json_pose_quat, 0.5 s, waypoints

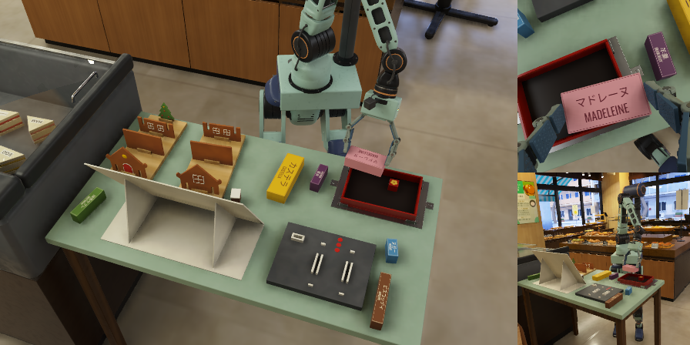R 391 129 108, 39 -21 -90, -47 -88 0, 112. Base. Camera 1454 -210 1180, -68 1 -73, 3 100 -1
{"arm": {"position": [0.391, 0.129, 0.108], "rotation": [0.055, 0.946, -0.234, 0.217], "gripper": 0.112}, "base": [0.000, 0.000, 0.000]}

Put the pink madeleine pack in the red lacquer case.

{"arm": {"position": [0.394, 0.152, 0.091], "rotation": [0.037, 0.958, -0.181, 0.220], "gripper": 0.103}}
